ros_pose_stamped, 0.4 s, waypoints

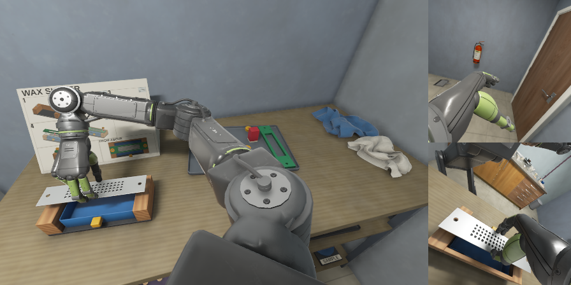R 469 -235 112, 0 0 -100, -51 86 0, 41, tips 15 20 124, 23 75 125, 6 78 126, -10 43 57, -22 41 52. L 462 259 493, 78 -35 -52, -51 -84 -19, 96, tips 15 12 123, 21 -106 124, 4 -106 125, -13 -107 122, -28 -104 102. Base. Head -67 40. Camera 56 -78 520, 30 -71 -64, -92 -40 0
right_pose: {position: {x: 0.4690, y: -0.2347, z: 0.1119}, orientation: {x: -0.266, y: 0.964, z: -0.001, w: 0.001}}
right_gripper: {position: 0.0409}
right_thumb: {thumb_x: 0.0146, thumb_y: 0.0202, thumb_z: 0.1242}
right_index: {index_x: 0.0229, index_y: 0.0747, index_z: 0.1252}
right_middle: {middle_x: 0.0061, middle_y: 0.0777, middle_z: 0.1256}
right_ring: {ring_x: -0.0101, ring_y: 0.0430, ring_z: 0.0565}
right_little: {little_x: -0.0218, little_y: 0.0414, little_z: 0.0518}
left_pose: {position: {x: 0.4624, y: 0.2585, z: 0.4929}, orientation: {x: 0.827, y: -0.278, z: 0.486, w: 0.046}}
left_gripper: {position: 0.0960}
left_thumb: {thumb_x: 0.0151, thumb_y: 0.0120, thumb_z: 0.1231}
left_index: {index_x: 0.0211, index_y: -0.1057, index_z: 0.1242}
left_middle: {middle_x: 0.0040, middle_y: -0.1062, middle_z: 0.1253}
left_ring: {ring_x: -0.0126, ring_y: -0.1069, ring_z: 0.1215}
left_little: {little_x: -0.0281, little_y: -0.1044, little_z: 0.1022}
base: {forward: 0.0000, left: 0.0000, turn_left: 0.000}
head: {pan: -1.164, tilt: 0.694}

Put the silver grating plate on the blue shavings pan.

right_pose: {position: {x: 0.4684, y: -0.2344, z: 0.1089}, orientation: {x: -0.266, y: 0.964, z: -0.001, w: 0.001}}
right_gripper: {position: 0.0262}
right_thumb: {thumb_x: 0.0168, thumb_y: 0.0396, thumb_z: 0.1192}
right_index: {index_x: 0.0223, index_y: 0.0661, index_z: 0.1237}
right_middle: {middle_x: 0.0060, middle_y: 0.0672, middle_z: 0.1225}
right_ring: {ring_x: -0.0102, ring_y: 0.0432, ring_z: 0.0562}
right_little: {little_x: -0.0209, little_y: 0.0415, little_z: 0.0527}
left_pose: {position: {x: 0.4623, y: 0.2585, z: 0.4929}, orientation: {x: 0.827, y: -0.278, z: 0.487, w: 0.046}}
base: {forward: 0.0001, left: 0.0000, turn_left: 0.000}
